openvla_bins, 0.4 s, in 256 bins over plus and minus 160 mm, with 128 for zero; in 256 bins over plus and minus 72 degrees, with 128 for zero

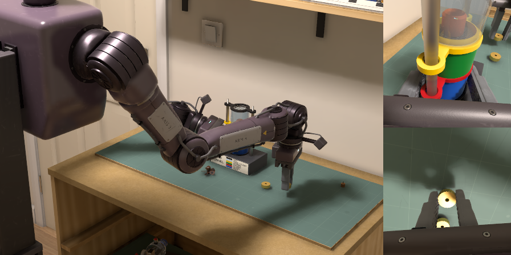R 267 156 1789, 0 92 40, -40 37 -84, 23. L 143 48 1953, 89 42 -18, -35 38 -86, 54. Base. Camera 910, 0 -92 -40

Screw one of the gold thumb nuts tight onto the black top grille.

122 81 127 130 114 118 35 128 128 128 128 128 128 103 128 128 128
